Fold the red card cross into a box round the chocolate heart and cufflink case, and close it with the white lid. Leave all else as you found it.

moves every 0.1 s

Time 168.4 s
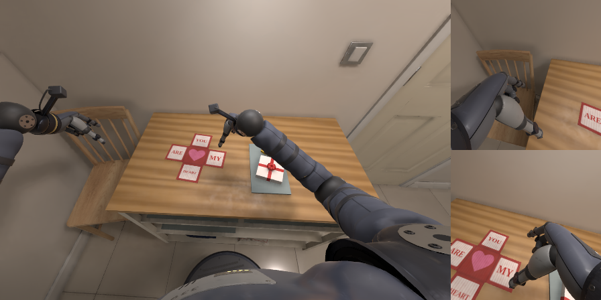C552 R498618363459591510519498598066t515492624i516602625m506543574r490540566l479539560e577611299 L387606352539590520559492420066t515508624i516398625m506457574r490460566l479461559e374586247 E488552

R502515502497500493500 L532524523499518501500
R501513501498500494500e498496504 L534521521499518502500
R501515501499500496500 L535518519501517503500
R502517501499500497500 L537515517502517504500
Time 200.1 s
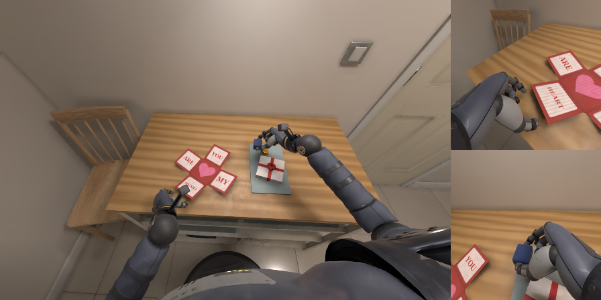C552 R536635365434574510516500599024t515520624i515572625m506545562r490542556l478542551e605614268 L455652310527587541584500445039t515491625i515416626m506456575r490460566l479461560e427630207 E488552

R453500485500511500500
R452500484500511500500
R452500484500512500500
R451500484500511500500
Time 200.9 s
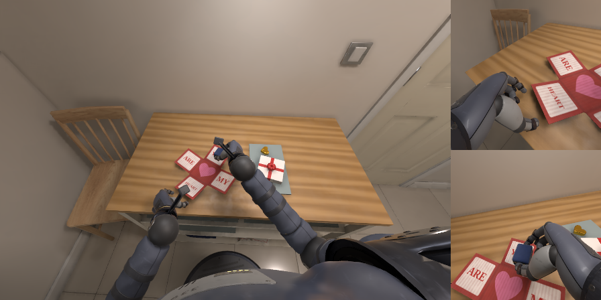C552 R493635351442574534551501586024t515520624i515572625m506545562r490542556l478542551e564632263 L456652310527587541584500445039t515491625i515416626m506456575r490460566l479461560e427630207 E488552

R461508488e491496522
R466513489500502500500e495495521
R472514491e495494519
R477512492499501500500e494495515
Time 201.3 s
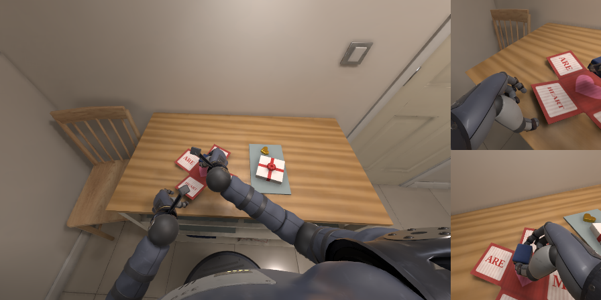C552 R478641347444574536554500584024t515520624i515572625m506545562r490542556l478542551e561630271 L456652310527587541584500445039t515491625i515416626m506456575r490460566l479461560e427630207 E488552

R483510494e492498508
R490505497500500500500e494500502
Rt500512498r500501499e497500500
hold
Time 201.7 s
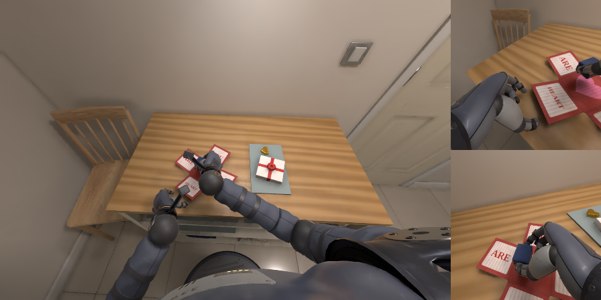C552 R475643346444574536554500584024t515520624i515572625m506545562r490543556l478542551e558630273 L456652310527587541584500445039t515491625i515416626m506456575r490460566l479461560e427630207 E488552

R501500500
hold
hold
R501509500
R502518499
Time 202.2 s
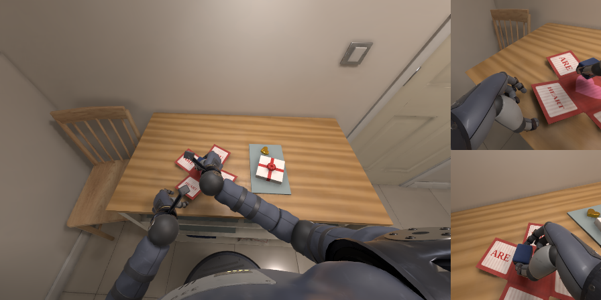C552 R475644346444574536554500584024t514520624i515572625m506545562r490543556l478542551e559630272 L455652310527587541584500445039t515491625i515416626m506456575r490460566l479461560e427630207 E488552

R502520499
R501517499
R500513500e502500500
R500510500
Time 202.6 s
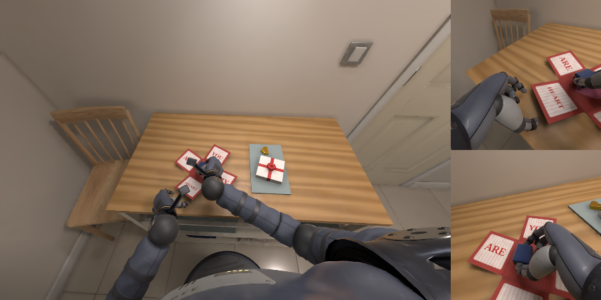C552 R475652346444574536554500584024t514520624i515572625m506545562r490543556l478542551e560630271 L455652310527587541584500445039t515491625i515416626m506456575r490460566l479461560e427630207 E488552

R500505500
hold
R500500500
hold
Rt501509499i501491498
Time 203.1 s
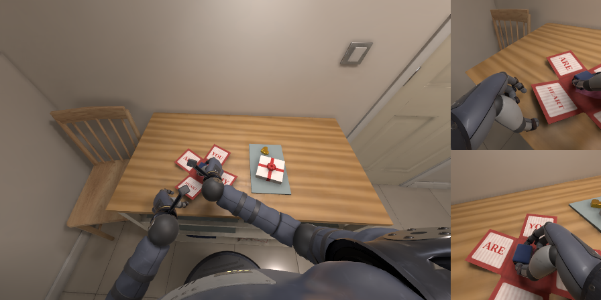C552 R475653346444574536554500584024t514520624i515572625m506545562r490543556l478542551e560630271 L455652310527587541584500445039t515491625i515416626m506456575r490460566l479461560e427630207 E488552

Rt500503500i500497500
Rt500499500i500501500
Rt500498500i500502500
Rt500497500i500503500
Rt500496500i500504500
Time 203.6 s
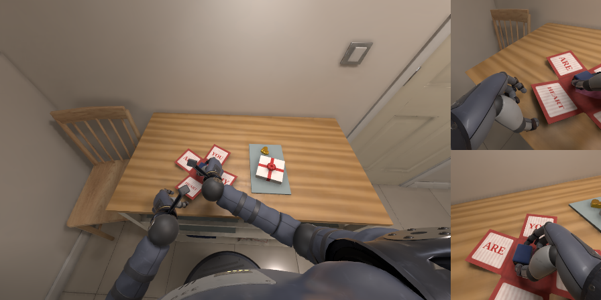C552 R475653346444574536554500584028t514517624i515574625m506545562r490543556l478542551e560630271 L455652310527587541584500445039t515491625i515416626m506456575r490460566l479461560e427630207 E488552

Rt500494500i500507500m500499505r500498504l501498502
Rt500496500m500498507r500499504l501498503
Rt501498500m500499508r500498507l501498506
Rm500500506l500499505
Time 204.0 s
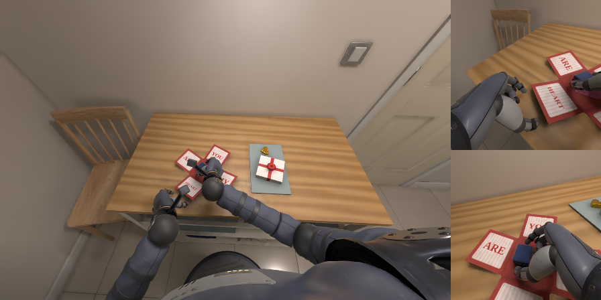C552 R475653346444574536554500584035t514512624i515581625m506543569r490541560l479540555e560630271 L455652310527587541584500445039t515491625i515416626m506456575r490460566l479461560e427630207 E488552

Rm500500505r500500504
Rr500500502l500500502
Rr500500502l500500502
hold
Rr500500502
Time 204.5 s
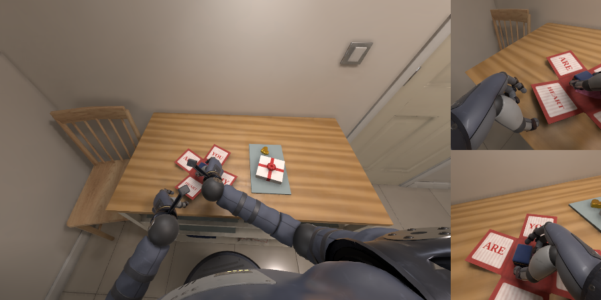C552 R475653346444574536554500584035t515512624i515581625m506543574r490541565l478539559e560630271 L455652310527587541584500445039t515491625i515416626m506456575r490460566l479461560e427630207 E488552

R500497500t500499500i500501500
R500484500
R503470501
R516465506498502498500e505496512
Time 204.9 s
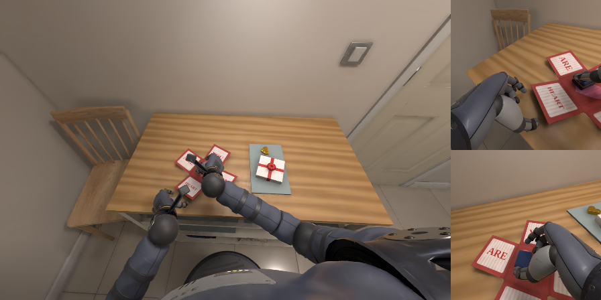C552 R477645346444575536554500584036t515512624i515582625m506543574r490541566l478539560e560630272 L456652310527587541584500445039t515491625i515416626m506456575r490460566l479461560e427630207 E488552

R531468512496503496500e512494516
R541476515496504495500e518493514
R546483517496504494500e521493512
R548491517494505493500e521492511
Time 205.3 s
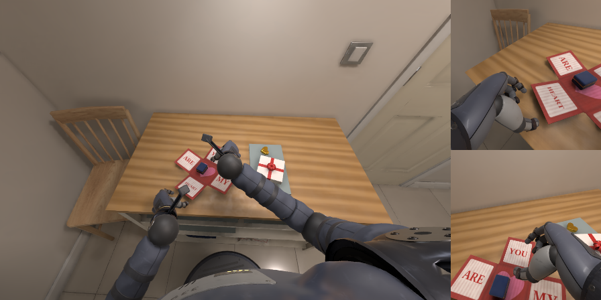C552 R493636352451580535559501581036t515512624i515582625m506543574r490541566l478539560e567627278 L455652310527587541584500445039t515491625i515416626m506456575r490460566l479461560e427630207 E488552

R548496518493506492500e519491512
R548499518493506492500e519490511
R549500519493506492500e520490510
R550499519494506492500e520489510
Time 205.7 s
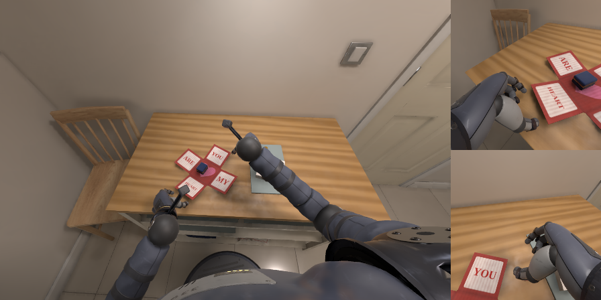C552 R518635361466590529567501574036t515512624i515582625m506543574r490541566l478539560e576623282 L455652310527587541584500445039t515491625i515416626m506456575r490460566l479461560e427630207 E488552

R549500518494506492500e520489509
R546501517494505493500e518489508
R542503516495504494500e517490506
R537508514497503496500e517492501
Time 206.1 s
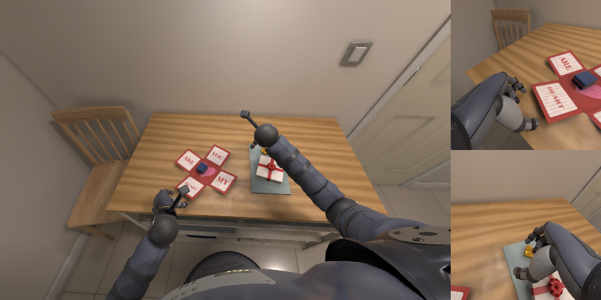C552 R535636368476594524571501570036t515512624i515582625m506543574r490541566l478539560e584618286 L455652310527587541584500445039t515491625i515416626m506456575r490460566l479461560e427630207 E488552

R532512512499502498500
R526512509499501499500
R519509506
R510505503500500499500
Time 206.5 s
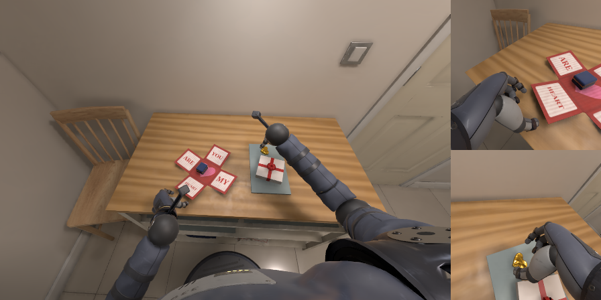C552 R548641372478595522573501569036t515512624i515582625m506543574r490541566l478539560e590617284 L455652310527587541584500445039t515491625i515416626m506456575r490460566l479461560e427630207 E488552

hold
R500500500
hold
R500502500500501500500
R499510499500502500500
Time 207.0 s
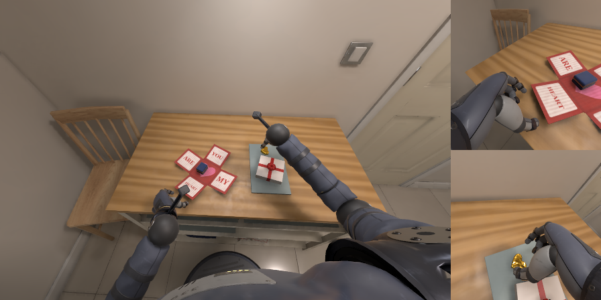C552 R548641372479595523573500568036t515512624i515582625m506543574r490541566l478539560e590616284 L455652310527587541584500445039t515491625i515416626m506456575r490460566l479461560e427630207 E488552

R497519499500503500500
R497522499500503500500
R499519499
R500515499
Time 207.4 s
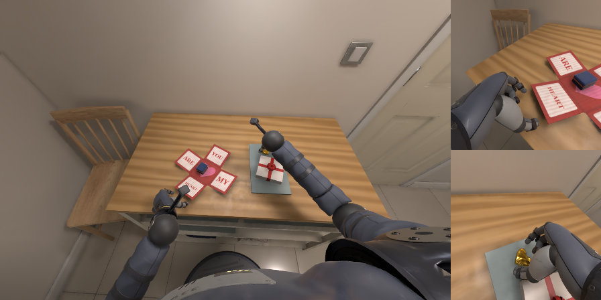C552 R547650372480595523575500566036t515512624i515582625m506543574r490541566l478539560e588619281 L455652310527587541584500445039t515491625i515416626m506456575r490460566l479461560e427630207 E488552

R500512500
R500507500
hold
hold
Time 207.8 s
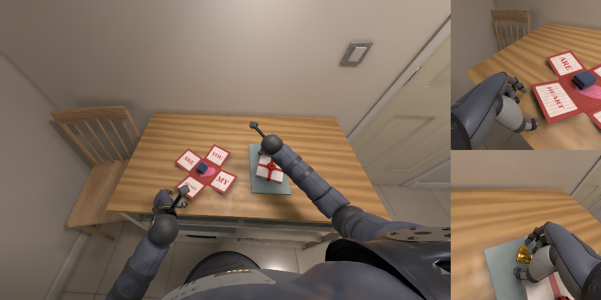C552 R547653372480595523575500566036t515512624i515582625m506543574r490541566l478539560e587620280 L455652310527587541584500445039t515491625i515416626m506456575r490460566l479461560e427630207 E488552

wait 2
Rt500504500i500496500
Rt500512500i500488500
Rt500512500i500488500
Rt500511500i500489500
Rt500499500i500497500
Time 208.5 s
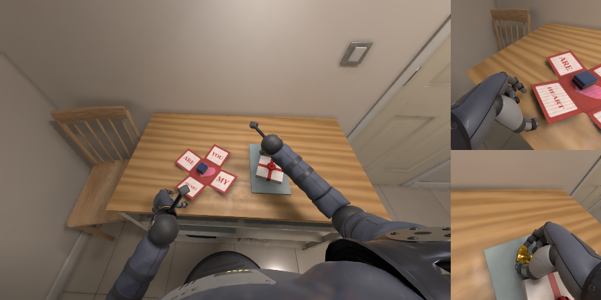C552 R547653372480595523575500566021t515521625i515572626m507543574r490541566l478539560e588620280 L455652310527587541584500445039t515491625i515416626m506456575r490460566l479461560e427630207 E488552

Rt500501499i501495499r500500499l501500499
Rt500504499i501494498m500500497r500500497l501500497
Rt501508499i501493499
Rm500500497r500500497
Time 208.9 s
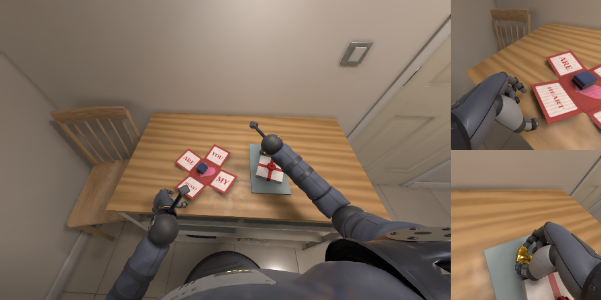C552 R547653372480595523575500566021t515520624i515570625m507543572r490541564l479539557e588620280 L455652310527587541584500445039t515491625i515416626m506456575r490460566l479461560e427630207 E488552

Rm500500497r500500497l500500498
Rt501506499m500500497l500501498
Rm500500497r500500497
hold
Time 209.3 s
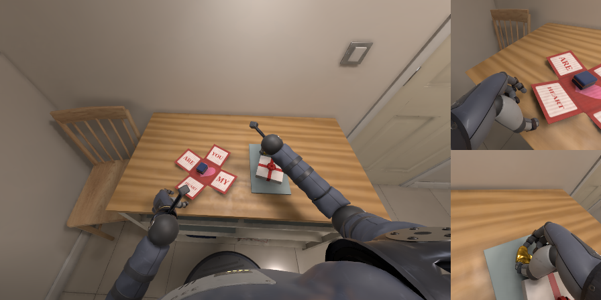C552 R547653372480595523575500566021t515521624i515570626m507544568r490540561l479540555e588620280 L455652310527587541584500445039t515491625i515416626m506456575r490460566l479461560e427630207 E488552

R500497500m500501498r500501498l500501499
R500485500e503495506
R498471499e504493509
R488465494500499500500
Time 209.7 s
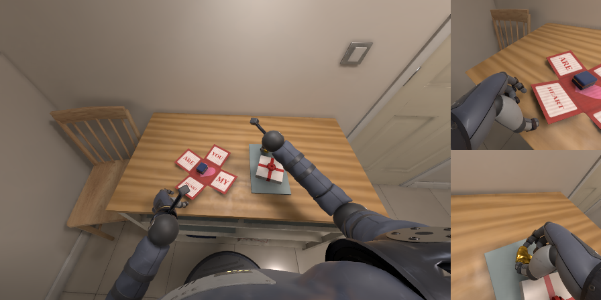C552 R547647372480595523575500566021t515521624i515570626m507544566r490541559l478541554e588618282 L455652310527587541584500445039t515491625i515416626m506456575r490460566l479461560e427630207 E488552

R476466489500497500500
R464474484500496500500
R457485481500495500500
R454494479499493500500e478506506
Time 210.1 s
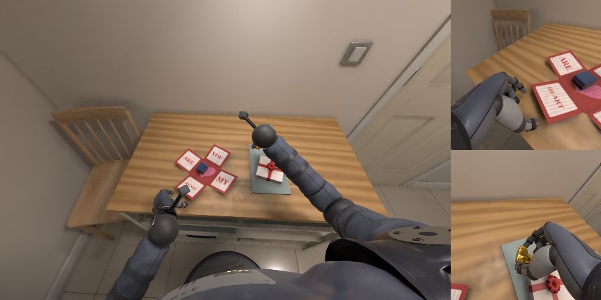C552 R533636365478595523572500570021t515521624i515570626m507544566r490541559l478541554e581619286 L455652310527587541584500445039t515491625i515416626m506456575r490460566l479461560e427630207 E488552

R454498479499492500500e479505505
R454499479500492500500e477505503
R454500478500493500500e475506501
R453501478500492500500e474505501
